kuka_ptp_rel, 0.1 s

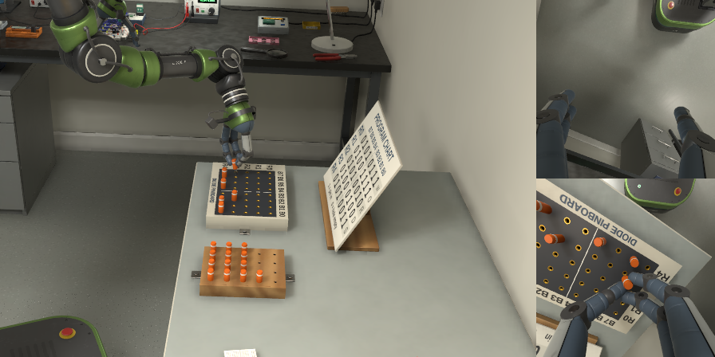R joints -13 14 68 -40 -85 -84, 550 -182 78, 0 0 -100, -21 98 0, 0, tips 0 -7 143, 12 12 147, -12 -1 141. L joints 41 33 51 -27 -113 -45, 443 594 138, 0 0 -100, -100 0 0, 126, tips 0 75 145, 12 -74 147, -12 -74 147. Torso joints 845. Base. Camera -85 -1660 895, 39 79 -47, 91 -41 5

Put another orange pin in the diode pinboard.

R: PTP_REL {A1 0.08, A2 0.26, A3 -1.12, A4 -0.06, A5 0.70, A6 0.49}
L: PTP_REL {A1 -0.01, A2 0.02, A3 -0.05, A4 0.00, A5 0.02, A6 0.02}
